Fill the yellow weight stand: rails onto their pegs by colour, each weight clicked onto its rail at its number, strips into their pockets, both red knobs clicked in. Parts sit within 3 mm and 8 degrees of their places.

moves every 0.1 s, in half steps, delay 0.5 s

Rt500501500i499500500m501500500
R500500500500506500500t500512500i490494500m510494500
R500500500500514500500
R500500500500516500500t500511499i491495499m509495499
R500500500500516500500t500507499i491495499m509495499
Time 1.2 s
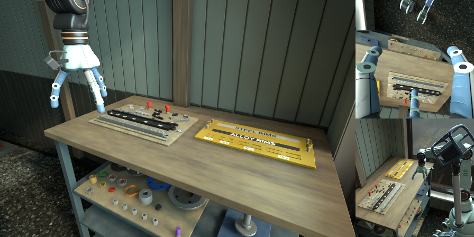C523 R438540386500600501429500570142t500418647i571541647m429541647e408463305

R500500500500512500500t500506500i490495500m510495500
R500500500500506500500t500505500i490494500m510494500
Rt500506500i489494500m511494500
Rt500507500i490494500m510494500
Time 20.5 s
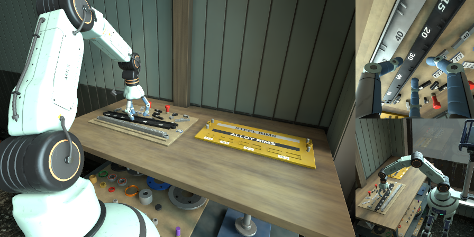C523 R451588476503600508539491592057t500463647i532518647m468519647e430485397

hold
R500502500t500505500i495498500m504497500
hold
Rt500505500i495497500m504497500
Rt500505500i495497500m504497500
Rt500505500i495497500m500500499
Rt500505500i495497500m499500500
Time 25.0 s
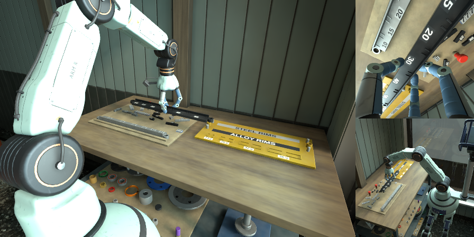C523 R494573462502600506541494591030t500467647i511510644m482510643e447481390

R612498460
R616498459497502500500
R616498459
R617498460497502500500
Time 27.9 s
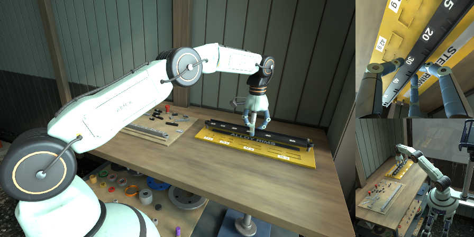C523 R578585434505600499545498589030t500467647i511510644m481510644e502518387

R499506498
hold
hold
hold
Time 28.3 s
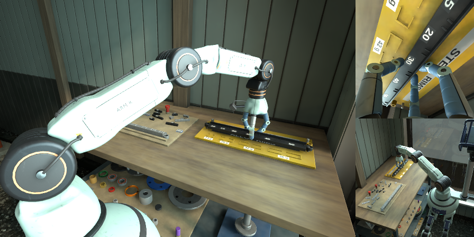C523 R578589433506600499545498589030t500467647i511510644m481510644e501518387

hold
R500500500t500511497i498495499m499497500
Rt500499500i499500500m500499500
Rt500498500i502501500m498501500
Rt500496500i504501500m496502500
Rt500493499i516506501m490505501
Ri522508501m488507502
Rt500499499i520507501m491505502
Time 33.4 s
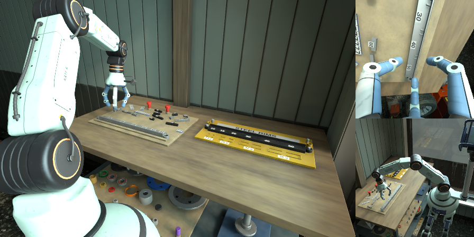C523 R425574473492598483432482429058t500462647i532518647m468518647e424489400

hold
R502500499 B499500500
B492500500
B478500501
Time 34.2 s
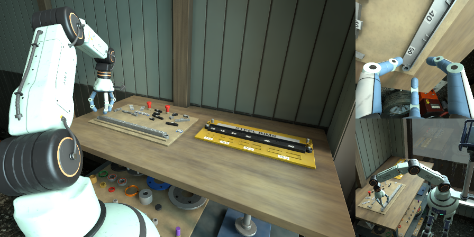C523 R412582476490598482452479415058t500462647i532518647m468518647e419495405

B450500501
B459500501
B473500501
B489499501
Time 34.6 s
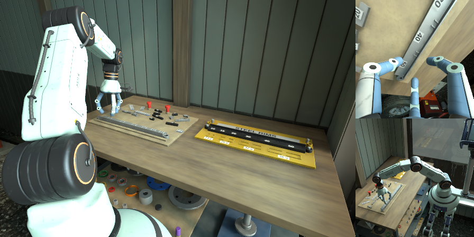C523 R424582470490598482452479414058t500462647i532518647m468518647e432495398

hold
hold
hold
hold
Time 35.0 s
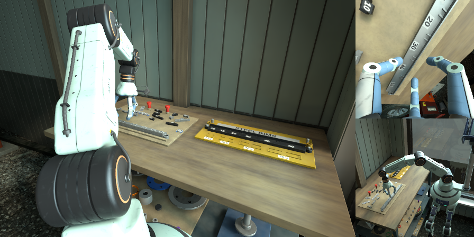C523 R444582459490598482453479414058t500462647i532518647m468518647e451495388

hold
hold
hold
hold
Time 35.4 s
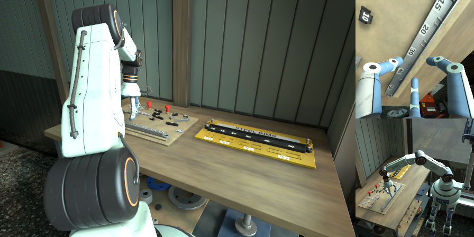C523 R446582458490598482453479414058t500462647i532518647m468518647e454495387

hold
R502512496
R505526494502502499500
R505534494
R502532496
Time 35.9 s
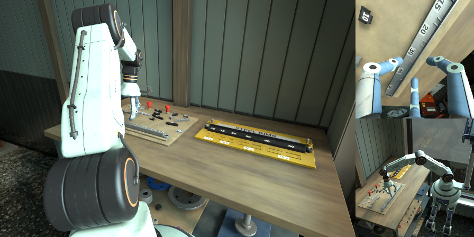C523 R446582458490598482453479414058t500462647i532518647m468518647e454495387

R499526498
R500518500
hold
R500502500
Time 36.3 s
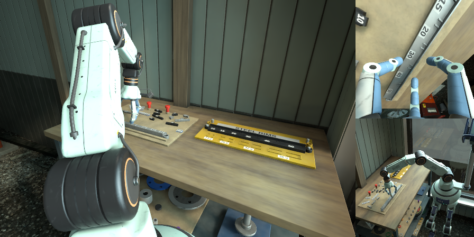C523 R447585457490598483452480415058t500462647i532518647m468518647e454495387

hold
hold
Rt500504500i496498500m505498500
hold
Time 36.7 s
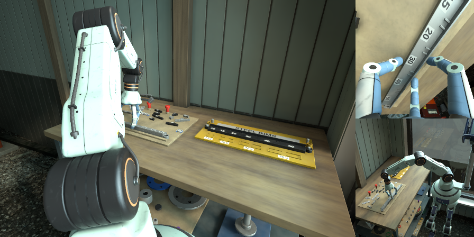C523 R447590457490598483452480415058t500463647i532518647m468518647e453496388

Rt500505500i496498500m505497500
Rt500505500i496498500m505497500
Rt500505500i496497500m505497500
Rt500499500i496497500m505497500
Rt500499500i496497500m505496500
Ri495497500m505496499
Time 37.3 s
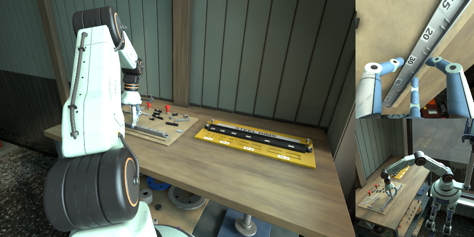C523 R447591457490598483452481414053t500465646i530517647m471517647e453496388

Ri495497500m506495499
Ri495497499m506495499
Ri494496499
Rm506495499
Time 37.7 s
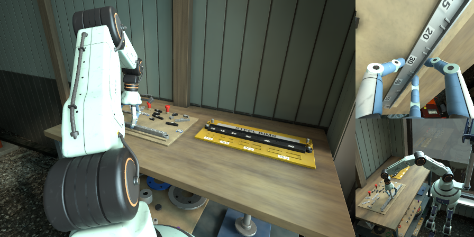C523 R447591457490598483452480414045t500468647i526515647m476515647e453496388

Ri495496500m506495499
Ri495496500m506495499
Ri495495499m506494499
Ri494495499m506494499
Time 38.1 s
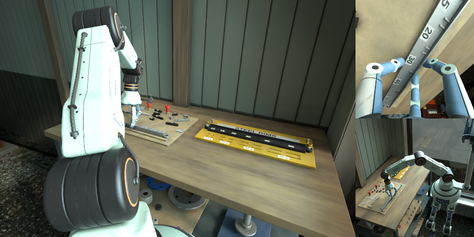C523 R446591457490598483452480414040t500467647i522514647m479514648e453496388

Ri494495499m507494499
Rt500501500i494495499m507493498
Ri493494499m508493498
Rm508493498
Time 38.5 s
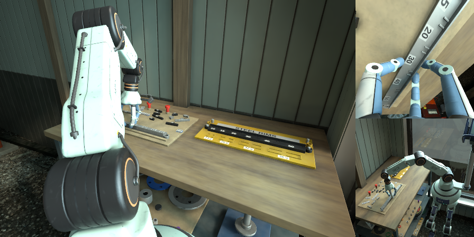C523 R447590457490598483452480414035t500466647i518512648m483512648e453496388

Ri493493498m508493498
Ri492493498m508492498
Ri492493498
Rt500502499i492493497
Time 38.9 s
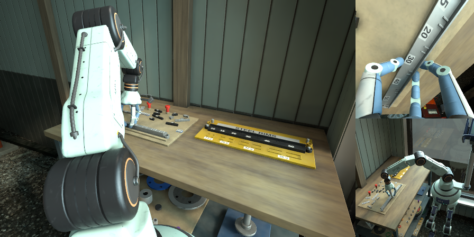C523 R446590457490598483452480414031t500465647i515511648m487511649e453496388

Rt500507498i491492494m510490493
Rt500513496i486488489m516487488
Rt500518495i481486485m521484484
hold
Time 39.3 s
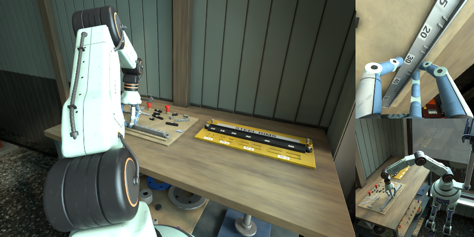C523 R446590457490598483452481414026t500464647i511509649m491509650e453496388

R501490502
R501468502i484487488
R500452500
R499444498m517487487
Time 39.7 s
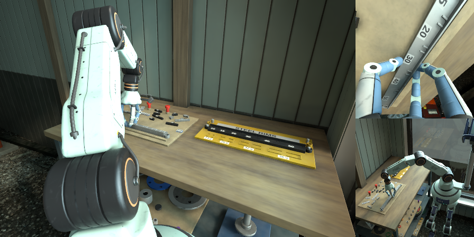C523 R447590457490598483452481414021t500463647i507508647m494507648e453496388

R500456500
R500476500
hold
R500498500
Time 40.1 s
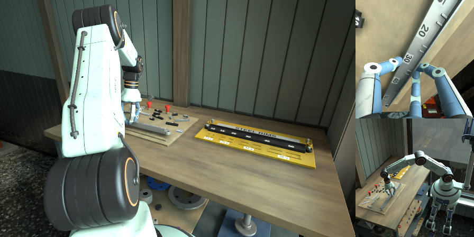C523 R447586457490598483452480415020t500462647i506506646m495506647e454495387

hold
hold
hold
R504478499499502498500
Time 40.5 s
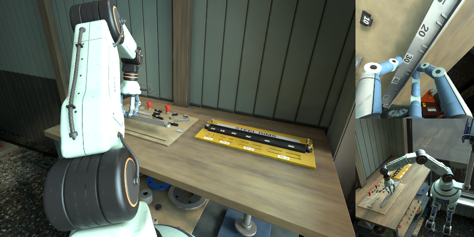C523 R447579457490598483452480415020t500462647i506506646m495506647e454493385

R513460500500508497500i484487488
R538454497501524494500
R565458494500542490500
R588472495499554488500
